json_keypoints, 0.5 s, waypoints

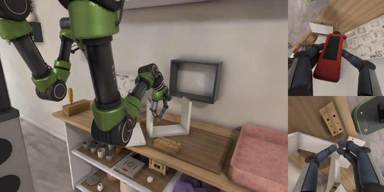R 529 -155 947, 1 0 -100, -93 37 -1, 1, tips 0 -8 144, 12 13 145, -12 8 147. L 503 271 1175, 29 -37 -88, 70 71 -7, 35, tips 0 19 141, 12 -33 148, -12 -32 148. Base. Camera -209 -552 1314, 79 53 -30, 56 -83 1
{"right": {"points": [527.7, -154.9, 1067.3, 539.0, -159.2, 947.4, 519.0, -151.3, 947.2], "thumb": [0.0, -7.7, 144.5], "index": [11.5, 13.4, 145.1], "middle": [-11.5, 8.3, 146.8]}, "left": {"points": [468.6, 315.4, 1281.3, 522.1, 290.5, 1173.3, 483.7, 251.9, 1177.0], "thumb": [0.0, 19.4, 141.0], "index": [11.5, -32.7, 147.8], "middle": [-11.5, -31.9, 147.8]}, "base": [0.0, 0.0, 0.000]}

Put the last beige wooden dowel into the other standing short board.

{"right": {"points": [527.6, -126.7, 1158.4, 535.1, -134.3, 1038.5, 520.3, -120.4, 1038.4], "thumb": [0.0, -1.2, 141.6], "index": [11.5, 13.5, 145.0], "middle": [-11.5, -2.5, 142.0]}, "left": {"points": [468.4, 315.5, 1282.3, 516.6, 285.4, 1174.7, 488.6, 257.2, 1177.4], "thumb": [0.0, -13.3, 121.3], "index": [11.5, 1.9, 136.3], "middle": [-11.5, 0.8, 137.4]}, "base": [-0.1, 0.0, 0.000]}
